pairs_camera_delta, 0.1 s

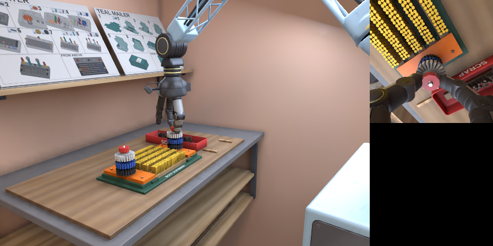R -37 9 1009, 3 97 24, -36 -21 91, 23, tips 0 -25 176, 30 103 172, 0 21 177, -30 104 172. Camera 376, -2 -97 -24

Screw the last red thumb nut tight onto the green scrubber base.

position x=-1 y=-1 z=-1 rotation rx=+0.4 ry=+19.0 rz=+4.6 grip=-15 thumb thumb_x=+0 thumb_y=+18 thumb_z=-7 index index_x=+0 index_y=-8 index_z=+4 middle middle_x=+0 middle_y=-25 middle_z=-11 ring ring_x=+0 ring_y=-4 ring_z=+2
